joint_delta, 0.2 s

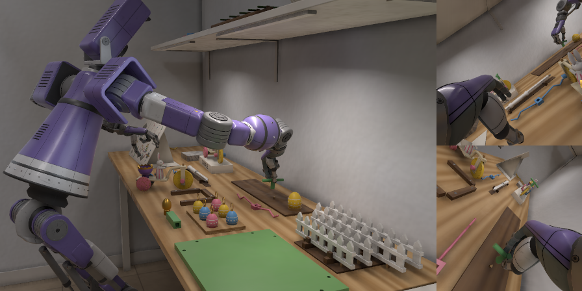R joints 68 62 -42 69 101 -62 -76, 549 -417 87, 18 -10 -98, 48 88 0, 9, tips 15 34 124, 24 58 125, 6 58 125, -10 42 57. L joints 87 85 -91 128 10 -13 64, 448 212 136, 34 -24 -91, -75 51 -42, 75, tips 15 -1 124, 24 -92 125, 7 -92 125, -10 -40 66. Torso joints 432. Base. Camera -693 -1308 476, 72 68 -17, 69 -73 0

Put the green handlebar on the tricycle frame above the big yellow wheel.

R497560465642454575694491t500512496i499495498m499493497r500501499 L502500499500503500497499t500500500i500500500m500500500r500500500 B500500500
